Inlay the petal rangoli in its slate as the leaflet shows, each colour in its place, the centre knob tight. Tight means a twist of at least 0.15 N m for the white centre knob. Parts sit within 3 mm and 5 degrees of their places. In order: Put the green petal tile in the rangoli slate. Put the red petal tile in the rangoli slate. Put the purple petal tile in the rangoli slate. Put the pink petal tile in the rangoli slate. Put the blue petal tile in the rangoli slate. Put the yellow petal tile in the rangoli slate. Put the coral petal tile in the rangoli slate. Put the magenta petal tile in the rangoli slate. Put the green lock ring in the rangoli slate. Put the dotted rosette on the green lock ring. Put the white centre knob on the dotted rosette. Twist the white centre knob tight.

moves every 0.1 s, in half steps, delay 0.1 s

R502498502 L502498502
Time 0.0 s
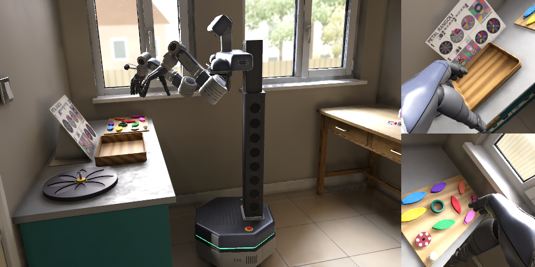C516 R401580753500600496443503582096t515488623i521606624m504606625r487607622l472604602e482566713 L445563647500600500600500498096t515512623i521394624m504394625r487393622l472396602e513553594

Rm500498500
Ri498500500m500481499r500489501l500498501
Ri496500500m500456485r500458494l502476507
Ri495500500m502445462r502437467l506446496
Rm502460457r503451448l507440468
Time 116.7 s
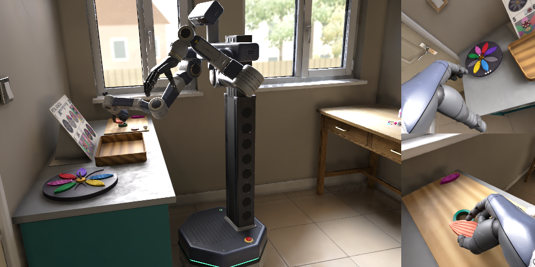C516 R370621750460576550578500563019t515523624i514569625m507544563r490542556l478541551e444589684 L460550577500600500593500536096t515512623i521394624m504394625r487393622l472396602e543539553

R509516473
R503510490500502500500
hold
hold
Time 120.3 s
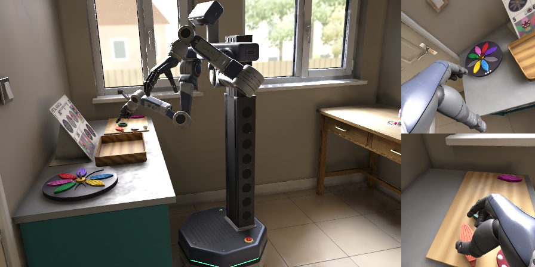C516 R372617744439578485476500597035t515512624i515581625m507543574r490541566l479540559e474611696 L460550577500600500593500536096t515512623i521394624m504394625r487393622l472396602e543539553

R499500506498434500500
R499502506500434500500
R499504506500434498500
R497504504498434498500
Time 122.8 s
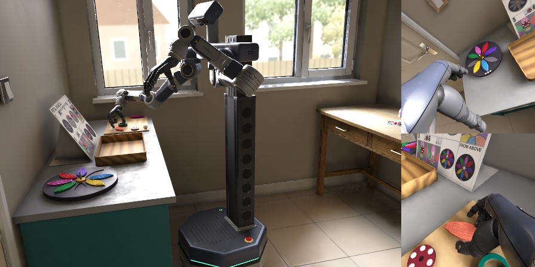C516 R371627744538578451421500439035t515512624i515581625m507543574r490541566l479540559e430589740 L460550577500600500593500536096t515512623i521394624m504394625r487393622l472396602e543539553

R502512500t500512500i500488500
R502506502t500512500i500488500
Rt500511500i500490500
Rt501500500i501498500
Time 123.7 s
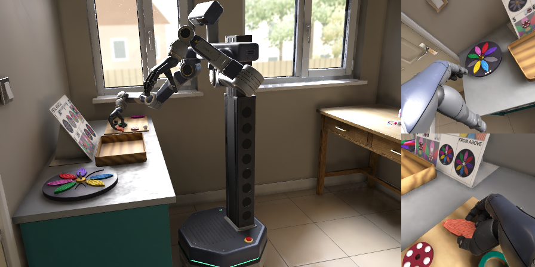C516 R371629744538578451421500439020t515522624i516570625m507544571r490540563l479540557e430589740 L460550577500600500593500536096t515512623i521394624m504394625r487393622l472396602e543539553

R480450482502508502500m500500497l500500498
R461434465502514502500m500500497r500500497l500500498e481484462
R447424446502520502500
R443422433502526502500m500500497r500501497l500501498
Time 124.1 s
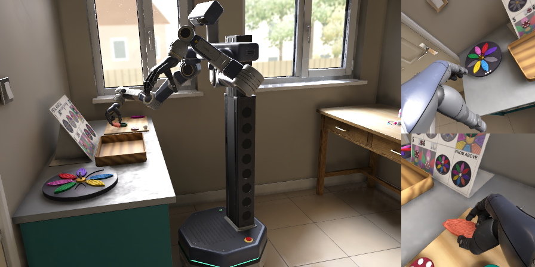C516 R365617738533580449416500446019t515522624i515570625m507544567r490540560l479540554e427586733 L460549577500600500593500537096t515512623i521394624m504394625r487393622l472396602e543539553

R450422422504532501500
R465420414504534501500
R488420409504536501500t501514497m500501498r499501498l500501498
R508424408504538501500
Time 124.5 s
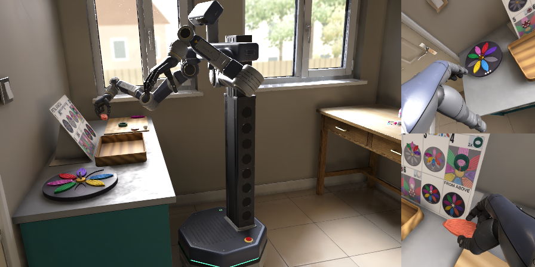C516 R354600720519582446406501467019t515523624i514570625m507544565r491541557l479541552e428587716 L460550577500600500593500536096t515512623i521394624m504394625r487393622l472396602e543539553

R528434416504534501500
R539444430502528502500
R536462453500520500500
R525478475500512500500
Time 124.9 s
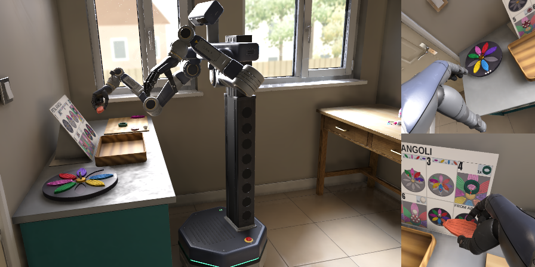C516 R360587703505583445400500491020t515522624i514570625m507545563r490542556l478542551e435592703 L460550577500600500593500536096t515512623i521394624m504394625r487393622l472396602e543539553

R513490490
hold
hold
hold
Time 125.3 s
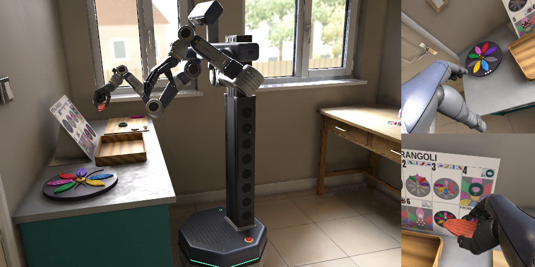C516 R362585701503584445400500495020t515522624i514570625m507545563r490542556l478542551e436593702 L460550577500600500593500536096t515512623i521394624m504394625r487393622l472396602e543539553

hold
hold
B499502504
B498506516
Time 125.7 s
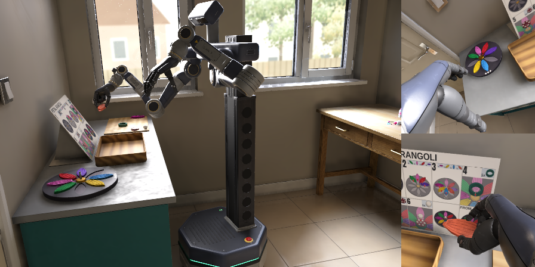C516 R362585700503583445400500494020t515522624i514570625m507545563r490542556l478542551e436593701 L461550577500600500593500537096t515512623i521394624m504394625r487393622l472396602e544539553

B496511533
Rt500514497i503485497r500501500 B493516549
B491520559
B490522564
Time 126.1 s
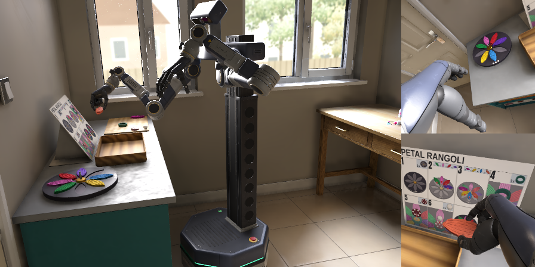C516 R366585673511583446402500480020t514523624i516570625m507545563r490542556l478542551e440593684 L480550564500600500587500549096t515512623i521394624m504394625r487393622l472396602e566539552

B490522564
B491520559
R499500504 B493516549
B495511535
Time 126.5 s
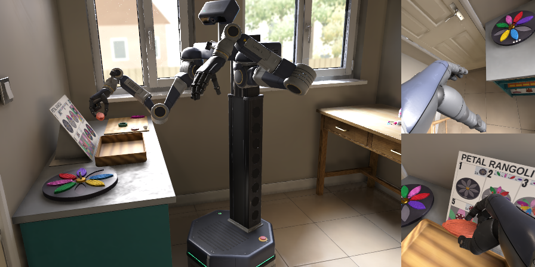C516 R378585638520584449407500463020t514523624i516570625m507545563r490543556l478542551e447593663 L510550551500600500577500564096t515512623i521394624m504394625r487393622l472396602e596539555

B498505517
hold
hold
hold
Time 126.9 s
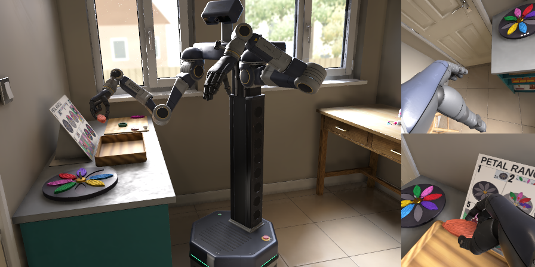C516 R379585633522583449408500461020t514523624i516570625m507545563r490543556l478542551e449593660 L514550550500600500575500566096t515512623i521394624m504394625r487393622l472396602e600539556

Rt502514497
hold
hold
hold
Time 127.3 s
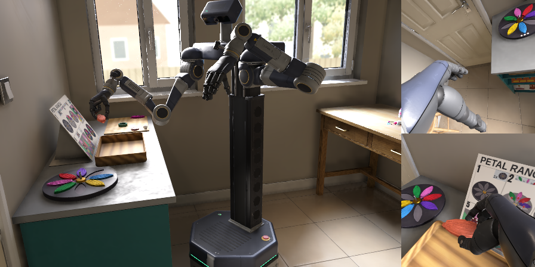C516 R380585633522584449408500461020t514523624i516570625m507545563r490543556l478542551e449593659 L514550550500600500575500566096t515512623i521394624m504394625r487393622l472396602e600539556

hold
R503504492500504500500
R505510477500510502500t503515497
R510520454502518502500
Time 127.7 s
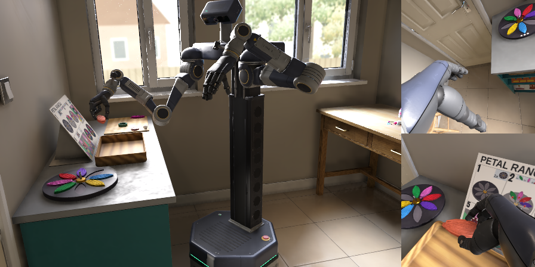C516 R380586630519584449407500464020t514523624i516570625m507545563r490543556l478542551e451594659 L514550550500600500575500566096t515512623i521394624m504394625r487393622l472396602e600539556

R514530434504526501500
R515540415506534501500
R516546403506540501500
R517550399506542501500
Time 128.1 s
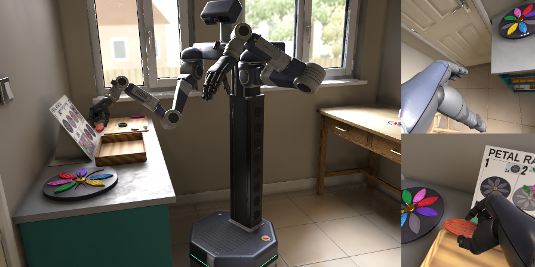C516 R382595612507586449401500487020t515522624i516570625m507545563r490543556l478542551e465599656 L514550550500600500575500566096t515512623i521394624m504394625r487393622l472396602e600539556

R519550397504542501500
R517552397504542501500
R517552397506540499500
R517554399506540499500
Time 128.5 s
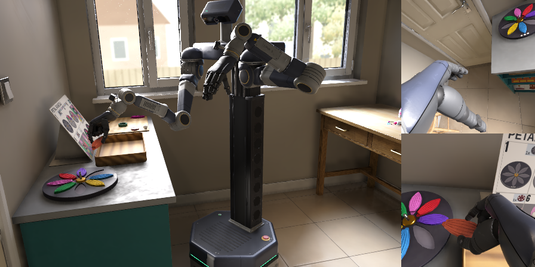C516 R385607590492588453402501518020t515523624i516570625m507545563r490543556l478542551e473598650 L514550550500600500575500566096t515512623i521394624m504394625r487393622l472396602e600539556

R516554401506540499500
R513552416504536499500
R511544432502530500500
R507534457502520500500
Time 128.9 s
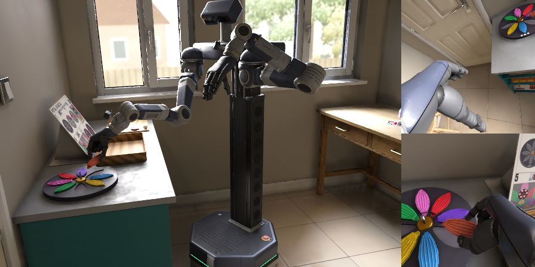C516 R388619570481590460410500543020t516523624i516570625m507545563r490543556l478542551e471587640 L514550550500600500575500566096t515512623i521394624m504394625r487393622l472396602e600539556

R501522480500510500500
R501512496500504498500
hold
hold
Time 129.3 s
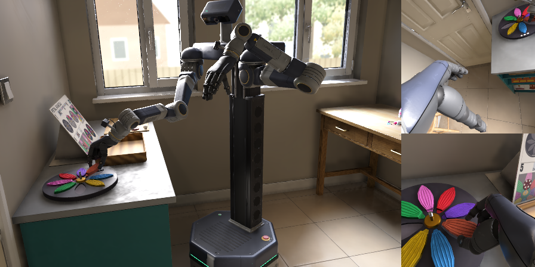C516 R388622567480590462412500547020t516523624i516570625m507545563r490543556l478542551e469584638 L514550550500600500575500566096t515512623i521394624m504394625r487393622l472396602e600539556

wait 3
R499498504
R499498506
hold
hold
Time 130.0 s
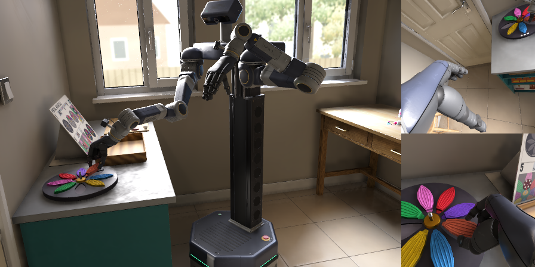C516 R388622568480590462412500547020t516523624i516570625m507545563r490543556l478542551e469584638 L514550550500600500575500566096t515512623i521394624m504394625r487393622l472396602e600539556

hold
R502504502
R504512499500502502500
R502512502
R500508502
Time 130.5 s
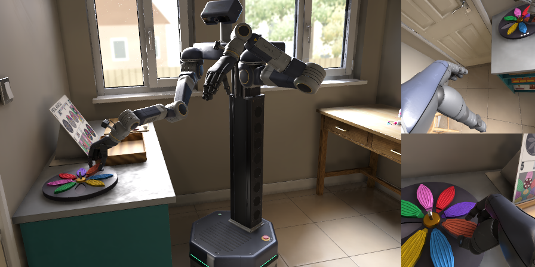C516 R388624567479590462412499548020t516523624i516570625m507545563r490543556l478542551e469584638 L514550550500600500575500566096t515512623i521394624m504394625r487393622l472396602e600539556

R498504500
R496500497
R496500497498500500500
R498500498494500501500
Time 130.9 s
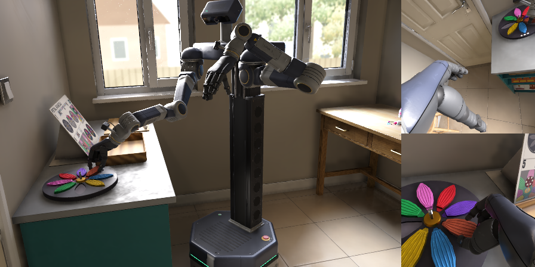C516 R387625567479590462412499548020t515523624i516570625m507545563r490543556l478542551e468583638 L514550550500600500575500566096t515512623i521394624m504394625r487393622l472396602e600539556

R502506502489500505500
R504510503483500508500
R502512504483498510500
R502508504483498508500t502511498i501489497
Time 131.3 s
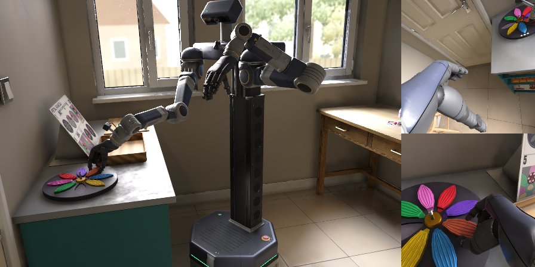C516 R388626567475585454413500548020t515523624i516570625m507545563r490543556l478542551e471589642 L514550550500600500575500566096t515512623i521394624m504394625r487393622l472396602e600539556

R502504504489500505500t501504499i500496499
Rt500499500i500501500
R502500502t500498500i501502500
Rt500496500i501503500
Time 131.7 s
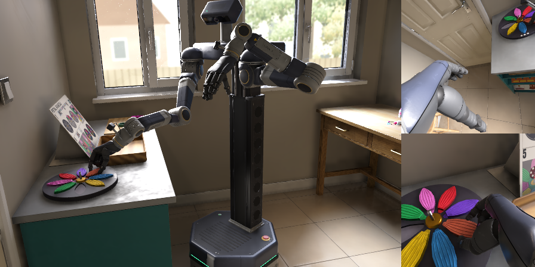C516 R388627567472581449412500548022t515522624i515572625m507545563r490543556l478542551e472592644 L514550550500600500575500566096t515512623i521394624m504394625r487393622l472396602e600539556

Rt500495500i500503500
Rt500494500i500504500m500499505r500500503l500499504
Rt499494500i499503500m500498507r500499504l500499503
R500496502m500499507r500498507l501498505
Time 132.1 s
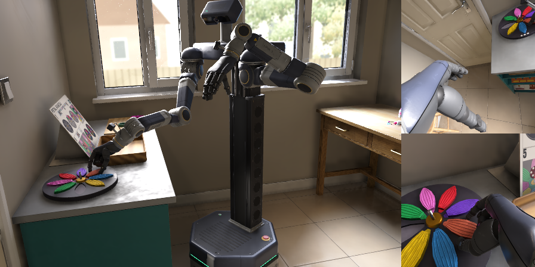C516 R388627567472581449412500548028t515517624i516576625m507544566r490542558l478541553e473592644 L514550550500600500575500566096t515512623i521394624m504394625r487393622l472396602e600539556

R500486502t499496501m499500506r500499504l500500503
R499470508t500496500i500504500r500501503l500500503
R500454532500502500500t500498500r500500502l500500502
R502448560502506500500t501500500m500500501r500500502
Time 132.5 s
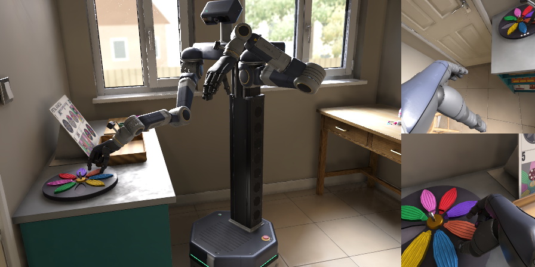C516 R388623568472581449412500548035t514512624i515579625m506543573r490542563l478540557e474593644 L514550550500600500575500566096t515512623i521394624m504394625r487393622l472396602e600539556

R502456591504510498500l500500501
R501470615504512498500r500499501l500500501e527538535
R500482625504514498500r500499501
R500486627504514498500r500499501
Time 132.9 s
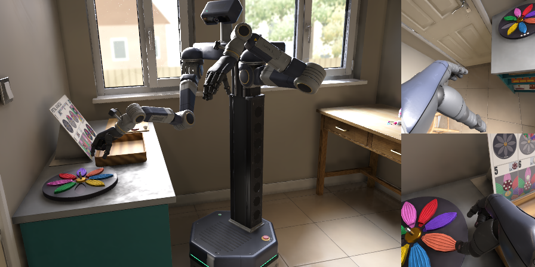C516 R388615589469583453416500555035t515512624i515581625m506543574r490541565l478540558e479601652 L514550550500600500575500566096t515512623i521394624m504394625r487393622l472396602e600539556

R500490627506514497500
R498494627505516495500l501499501
R498494627503516496500
R498496629504514498500
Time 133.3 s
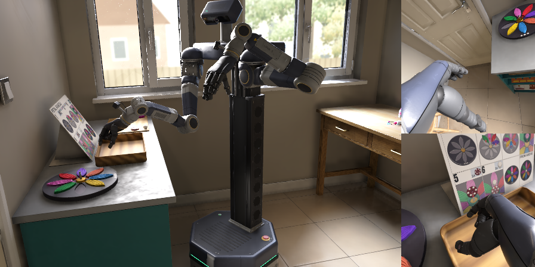C516 R388613616467585459423500564035t515512624i515581625m506543574r490540566l478539559e482608662 L514550550500600500575500566096t515512623i521394624m504394625r487393622l472396602e600539556

R500496627504514498500
R500498627503514496500
R500500627503514496500
R500500625503514496500
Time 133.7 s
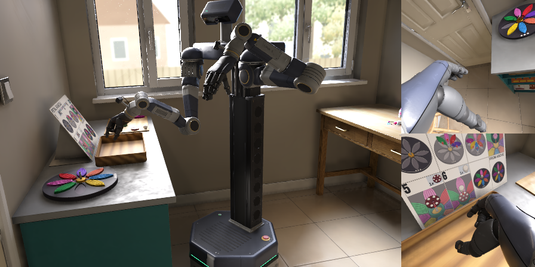C516 R388612644465587465430500571035t515512624i515581625m506543574r490540566l479539560e484613673 L514550550500600500575500566096t515512623i521394624m504394625r487393622l472396602e600539556

R500500625505516495500
R500500625504514498500
R500502625504514498500
R500502627503514496500
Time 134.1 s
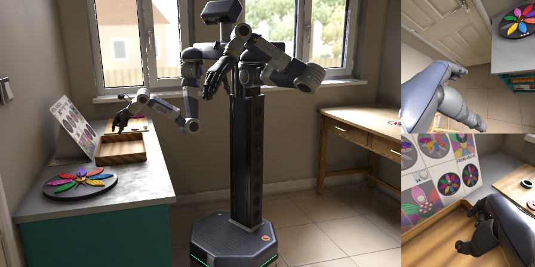C516 R388612671464589471438500578035t515512624i515581625m506543574r490540566l479539560e485615681 L514550550500600500575500566096t515512623i521394624m504394625r487393622l472396602e600539556

R500502627503514496500
R500502625503514496500
R500502625503514496500
R500504625504514498500e474494487
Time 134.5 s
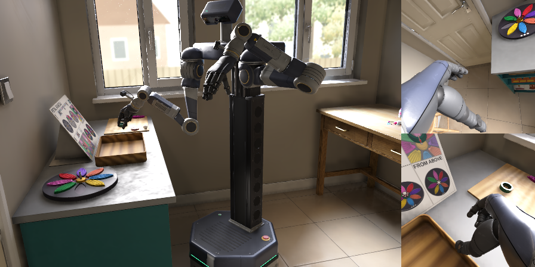C516 R388613699464591477446500584035t515512624i515581625m506543574r490540566l479539560e482615682 L514550550500600500575500566096t515512623i521394624m504394625r487393622l472396602e600539556

R502504625502516498500e464492484
R502504623501516496500
R500506625503514496500
R498506625503514496500
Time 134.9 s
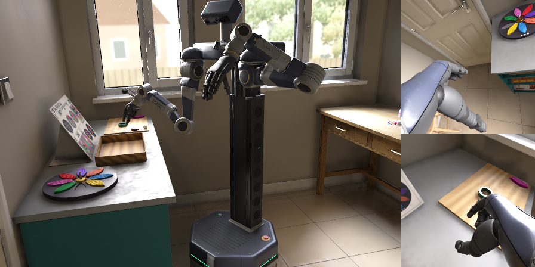C516 R388614726465592482456501590035t515512624i515581625m506543574r490540566l479539560e471613679 L514550550500600500575500566096t515512623i521394624m504394625r487393622l472396602e600539556

R500506627503516496500
R500506625504514498500
R500506625504514498500
R500506625501514496500
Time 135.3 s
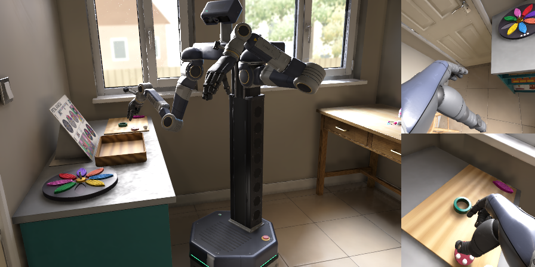C516 R388616754466593487465500594035t515512624i515581625m506543574r490540566l479539560e454607684 L514550550500600500575500566096t515512623i521394624m504394625r487393622l472396602e600539556

R500508625501516496500
R500508625503516496500
R500508623503514496500
R500510623503514496500
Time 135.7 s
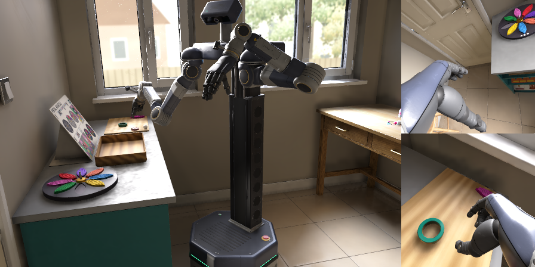C516 R389617781469595491475501597035t515512624i515581625m506543574r490540566l479539560e440599698 L514550550500600500575500566096t515512623i521394624m504394625r487393622l472396602e600539556

R500510623503514496500
R497512621503514496500
R498512611502514498500
R498512595502512498500
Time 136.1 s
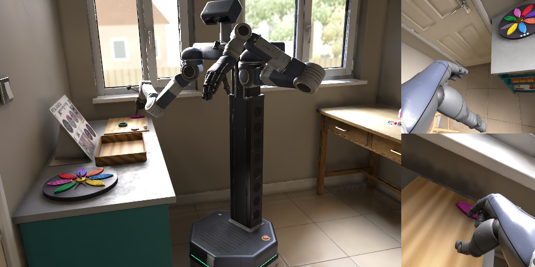C516 R389620808472596495485501599035t515512624i515581625m506543574r490540566l479539560e434589716 L514550550500600500575500566096t515512623i521394624m504394625r487393622l472396602e600539556

R498512567504508498500
R499510538504506499500
R498506514
hold
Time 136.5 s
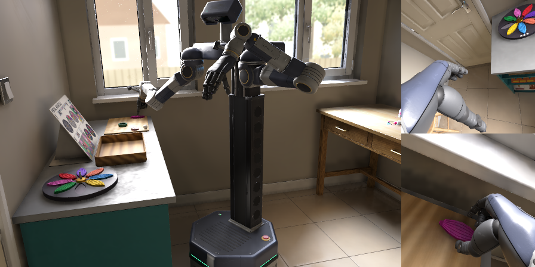C516 R389623821472596497491500600035t515512624i515581625m506543574r490540566l479539560e434585724 L514550550500600500575500566096t515512623i521394624m504394625r487393622l472396602e600539556

R502500500500500500500
hold
R502500500
R503510496
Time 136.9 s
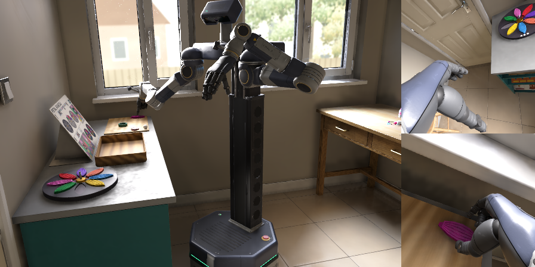C516 R388623821473596497491500600035t515512624i515581625m506543574r490540566l479539560e434585724 L514550550500600500575500566096t515512623i521394624m504394625r487393622l472396602e600539556

R503522494500502500500
R503524494
R502518498t500504500i500496500
R502512500t500512500i500488500
